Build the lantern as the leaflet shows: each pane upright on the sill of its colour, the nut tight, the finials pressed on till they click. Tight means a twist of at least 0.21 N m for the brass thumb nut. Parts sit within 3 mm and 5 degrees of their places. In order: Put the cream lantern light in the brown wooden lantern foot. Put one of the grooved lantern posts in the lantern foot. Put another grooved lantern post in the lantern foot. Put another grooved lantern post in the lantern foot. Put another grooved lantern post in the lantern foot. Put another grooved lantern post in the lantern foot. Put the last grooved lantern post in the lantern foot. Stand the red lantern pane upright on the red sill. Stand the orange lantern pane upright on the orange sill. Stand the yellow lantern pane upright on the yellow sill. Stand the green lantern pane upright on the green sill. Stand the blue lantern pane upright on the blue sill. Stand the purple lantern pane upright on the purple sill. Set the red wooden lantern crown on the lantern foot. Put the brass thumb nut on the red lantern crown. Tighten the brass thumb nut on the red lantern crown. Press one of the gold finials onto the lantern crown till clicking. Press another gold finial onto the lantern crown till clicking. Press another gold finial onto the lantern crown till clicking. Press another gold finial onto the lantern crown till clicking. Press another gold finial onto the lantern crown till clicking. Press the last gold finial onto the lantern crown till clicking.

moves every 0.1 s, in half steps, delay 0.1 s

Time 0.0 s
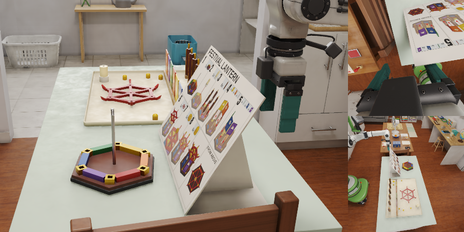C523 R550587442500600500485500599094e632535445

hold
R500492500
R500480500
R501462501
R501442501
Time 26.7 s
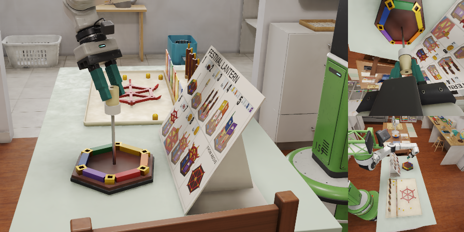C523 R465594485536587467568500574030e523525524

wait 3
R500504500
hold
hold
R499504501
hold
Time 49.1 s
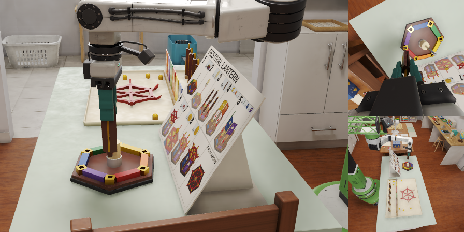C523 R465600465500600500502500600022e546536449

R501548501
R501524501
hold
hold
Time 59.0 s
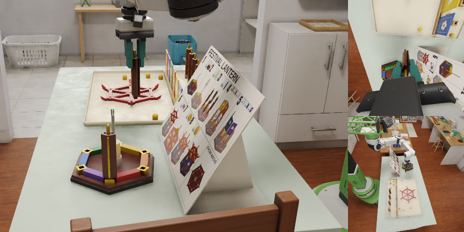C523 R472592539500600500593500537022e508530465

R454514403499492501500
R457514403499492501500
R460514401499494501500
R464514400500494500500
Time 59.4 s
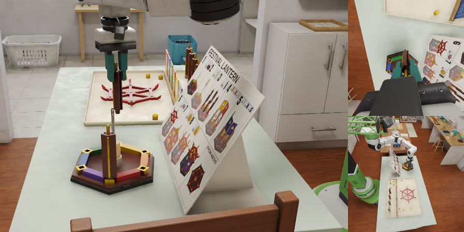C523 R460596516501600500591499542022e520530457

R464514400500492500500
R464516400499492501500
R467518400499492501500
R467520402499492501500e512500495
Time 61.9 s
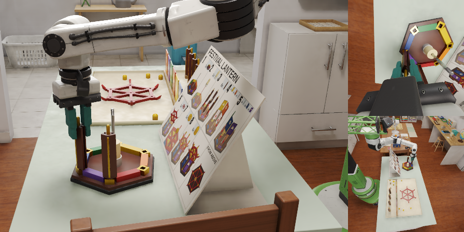C523 R446614475500600499585501553022e524537457

R500502500500498500517
hold
R500502500500500500500
hold
hold
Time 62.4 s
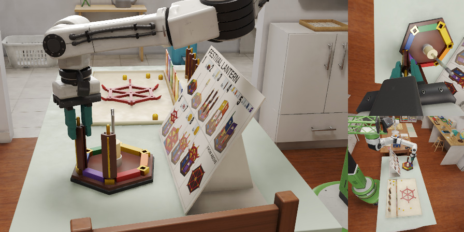C523 R446614475500600499584500554030e524538457

hold
hold
hold
R500482500
R501464501
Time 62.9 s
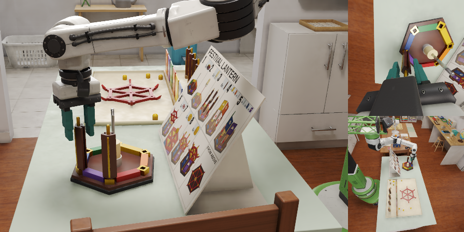C523 R446614475500600499585500553039e524538457

R503444503500502500500
R505432509500504500500e503458486
R514424527500506500500
R528426551500508500500
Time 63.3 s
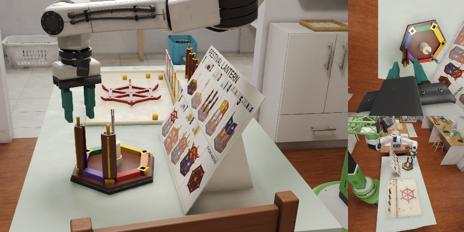C523 R447602477500600498585501552039e525532455

R540442575501510499500
R546462588501510499500
R550482593500510500500e497492500
R553494595500508500500
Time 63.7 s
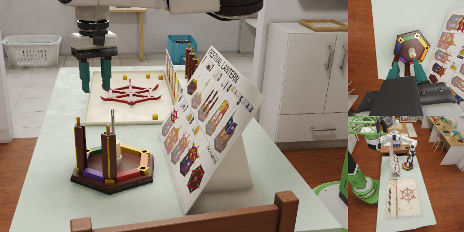C523 R455591493500600499589501546039e527527453

R554502597501508499500
R551506597501508499500
R551506597501508499500
R551506597501508499500e464510523
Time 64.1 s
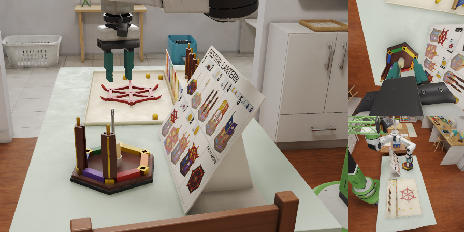C523 R467591513499600499592501540039e525528454

R551508597501508499500
R551508597501508499500
R551506597500508500500
R551506597500508500500
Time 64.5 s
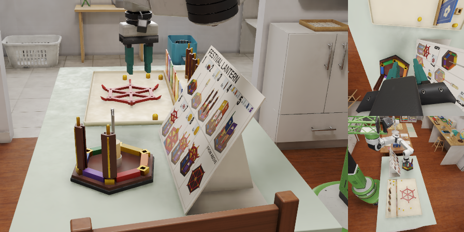C523 R478593534500600499594500535039e516531460

R553508595501508499500
R553508595501508499500
R553506595500508500500e435524574
R551506597500506500500e433522584
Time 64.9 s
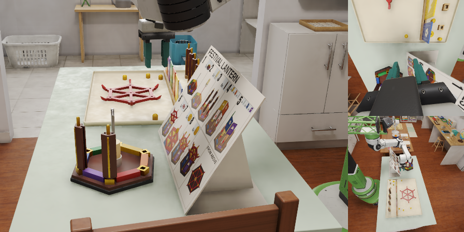C523 R489594555500600499596500529039e504537471

R551508597501506499500
R551508597501508499500
R551506597500508500500
R552506594500508500500
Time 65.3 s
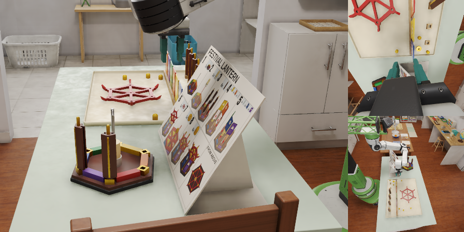C523 R500596576500600500597500524039e490543491

R553508595500508500500
R551508597500508500500
R551508597503508500500e481514618
R552510594503508500500
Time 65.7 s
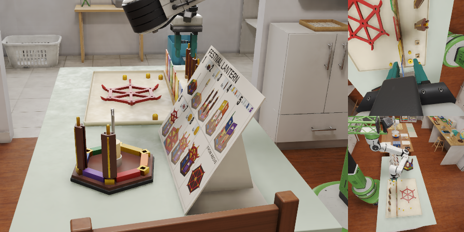C523 R513598599500600499598500518039e481549523

R547514590500508500500
R545518581500508500500
R533518559
R520516536503504500500
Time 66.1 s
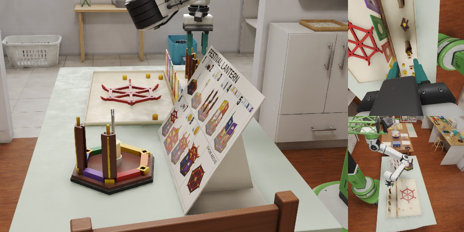C523 R522601614500600499599500513039e482551541

R508510517
hold
hold
hold
R499516499
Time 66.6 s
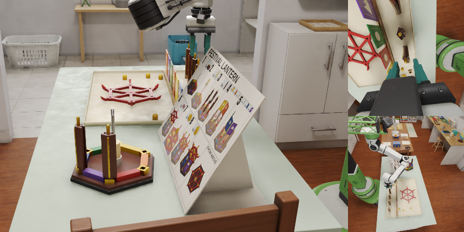C523 R523603618500600500599500511039e483553546

R499534499500498500500
R499548499e507516490
R500554500
R501550499
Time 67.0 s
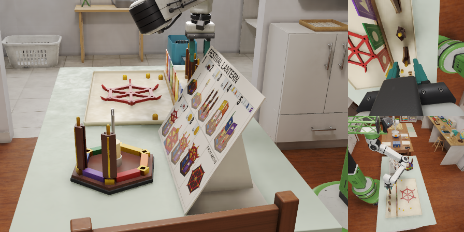C523 R523611617500600500599500512039e485556544

R501540499
R499522499
hold
hold
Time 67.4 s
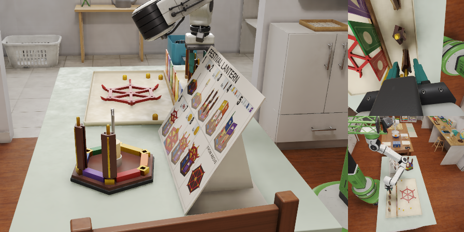C523 R523618617500600500599500512039e486559543

R501498501500500500461
hold
R500500500
hold
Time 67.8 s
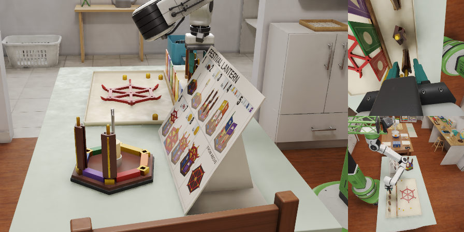C523 R523618617500600500599500512039e486559543

hold
hold
hold
hold
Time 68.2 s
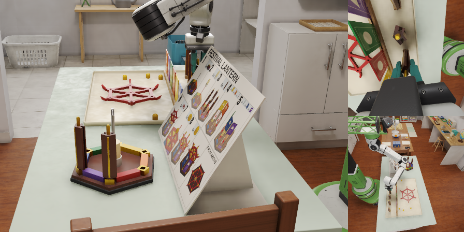C523 R523618617500600500599500512023e486559543

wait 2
R500484500
R500464500
R500442497500504500500
R496424493500508500500e479462506
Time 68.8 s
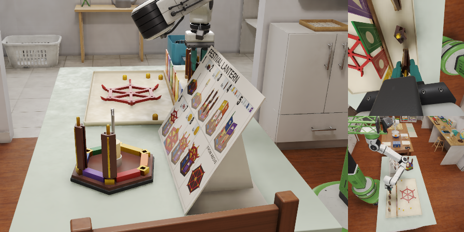C523 R523614617500600500599500512023e485558543

R489410483500510500500e473450495
R480404469500514500500e465428480
R467414449500516500500e462414453
R457430430499516499500e473430424
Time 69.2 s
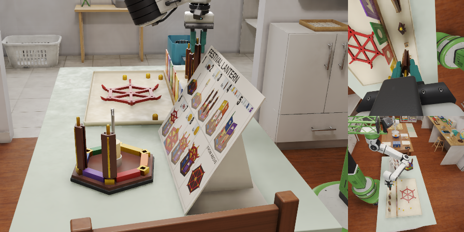C523 R520596614500600501600500505023e480547542

R448454417499516499500e490456398
R444476410500514500500e506472383
R441496407499512501500
R441506407499512501500
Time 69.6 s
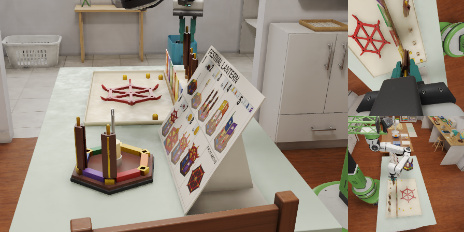C523 R510586597500600501600500493023e477535521

R440512406499512499500
R441514404499512499500
R441516407500510500500
R441516407499510501500e555480400
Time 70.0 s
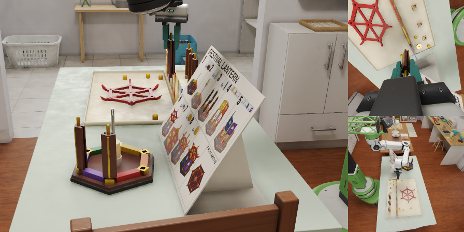C523 R495588574501600500599499483023e488533489

R440514406499512501500e557478412
R441514407500512500500e560480420
R441514407500512500500e565498426
R441514407499510501500e562504440
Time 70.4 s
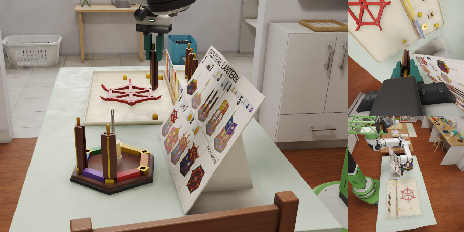C523 R484591557500600500597500476023e497529475

R441516407499510501500e556498448
R441516407500512500500e548486455
R440514406500512500500e542486463
R441514407500512500500
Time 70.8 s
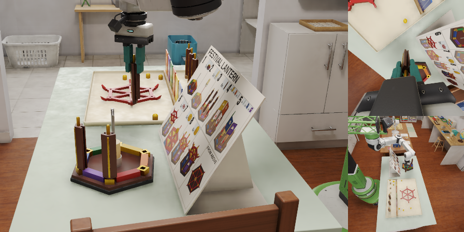C523 R471595536501600500595500468023e510529464

R441516407499510501500
R441516407500510503500
R441518407499512501500
R443520409500512500500
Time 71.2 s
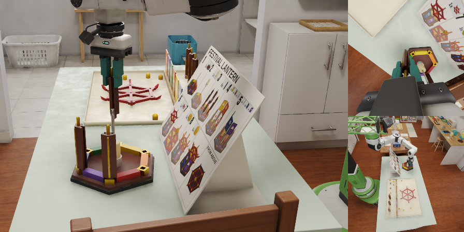C523 R457599514500600500591500460023e517528458

R445526414500512500500
R453532426499510501500e497504503
R471536456499508501500
R489536485
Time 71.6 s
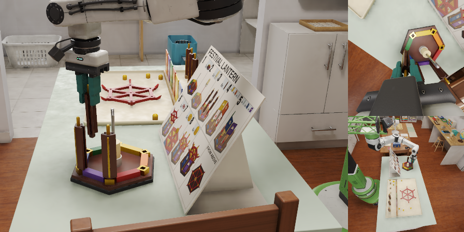C523 R446605497501600500588499452023e517530459

R500524500
hold
hold
hold
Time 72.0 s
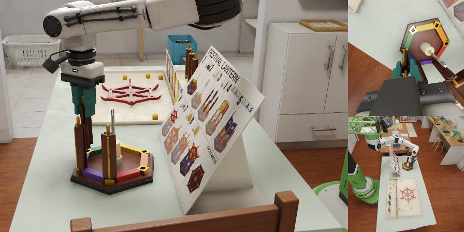C523 R446609496500600500587500451022e517532459

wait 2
R499504501500498503500
R500508503
R501510501500500503500
R500510500
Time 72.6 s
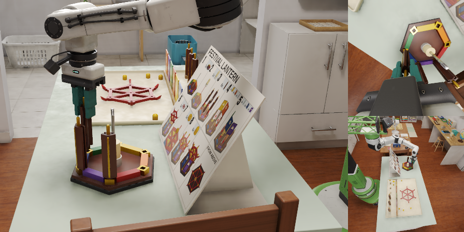C523 R446610496499600500588501452023e517532459

R500510500
R500512500
R500514500
R500514500
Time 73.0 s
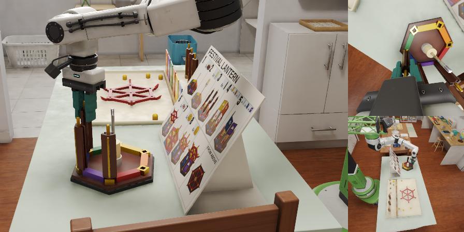C523 R446613496499600500588501452023e518534460

hold
hold
R501502501500500500516
hold
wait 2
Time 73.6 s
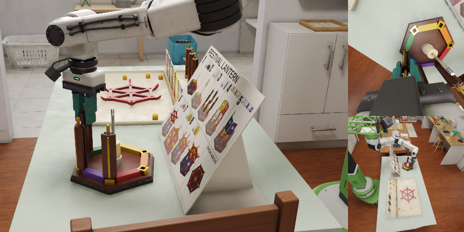C523 R446614496499600499588501452022e518535460

hold
hold
R500498500
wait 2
R500482500
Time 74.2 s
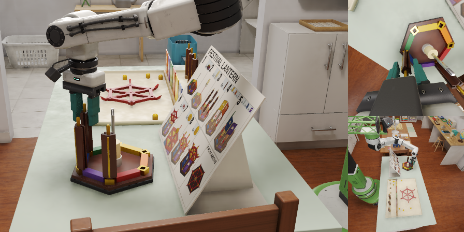C523 R446615496499600500588501452039e518535460

R501466501
R508454514500498500500
R516454532500494500500
R530464559500490500500e497482497
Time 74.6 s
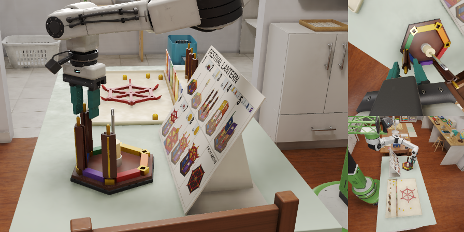C523 R446609497499600500588501452039e518532459

R545478581500488500500e491488502
R552488594500488500500e486498508
R551492597501488499500
R551494597501488499500
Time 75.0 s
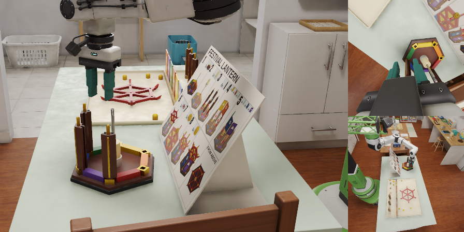C523 R456603516498600499592501461039e515530460

R551496597500488500500
R551498597500488500500
R551498597501490499500e457514539
R551496597501490499500
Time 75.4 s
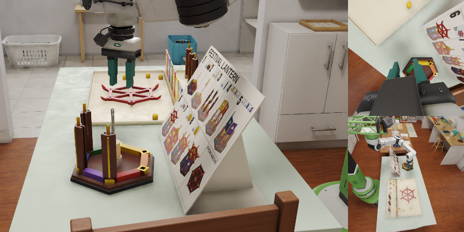C523 R466602534498600499595502468039e510533464

R551496597501488499500
R551496597501488499500
R551496597500488500500
R551498597499488499500
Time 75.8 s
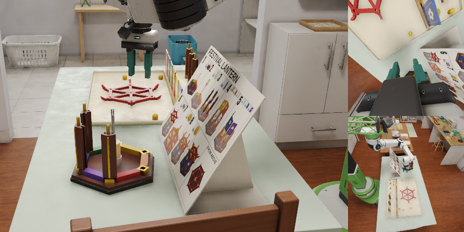C523 R478601557499600500597501477039e497539479

R553498598500488497500
R551496597501488499500e454524589
R551496597500488500500e455520593
R553498595500490500500
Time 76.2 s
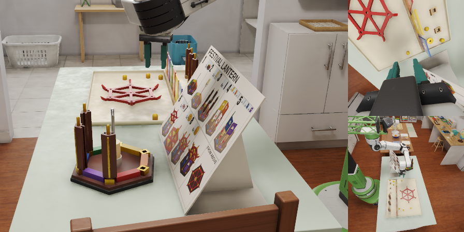C523 R488601575500600500599500485039e490544493

R551498597500490500500
R551496597500488500500
R551496597500488500500
R553496595503488500500
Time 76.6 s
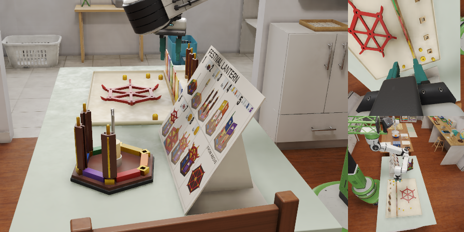C523 R499600596500600499600500493039e483549516

R551498597503488500500e496510610
R551500597501488499500
R551500597500488500500
R549504591500488500500
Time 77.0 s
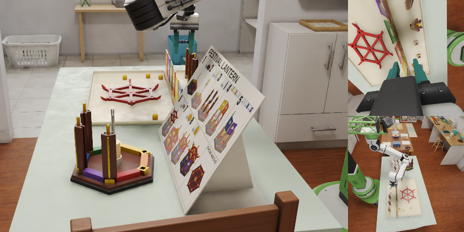C523 R510600617500600500600500503039e482551540

R545508581500490500500
R533512559503492500500
R520514539503494500500
R508510517
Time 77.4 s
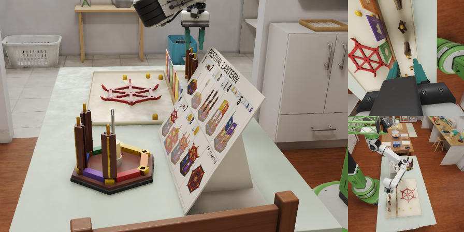C523 R520602635500600500599500511039e487554561

hold
hold
R500514500
R501532501e504510496
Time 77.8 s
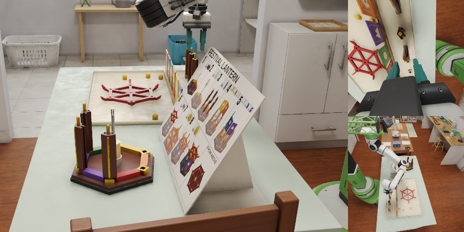C523 R521603636500600500599500512039e487554561

R501548499e507516493
R500554500500498500500e510522490
R500550500e512522492
R500540500e509516495
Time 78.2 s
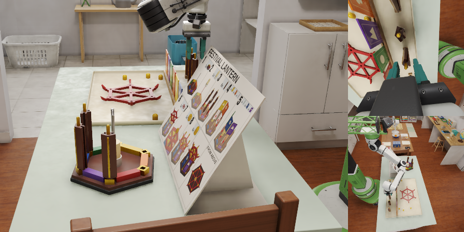C523 R521612636500600500599500512039e489557560

R500522500
hold
hold
R500500500500500500461
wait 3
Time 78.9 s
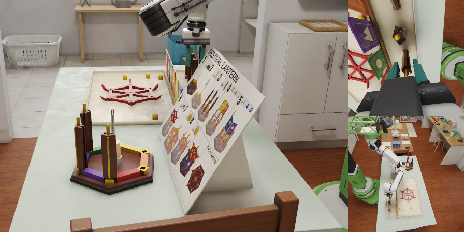C523 R521618636500600500599500512039e490560560

hold
hold
hold
hold
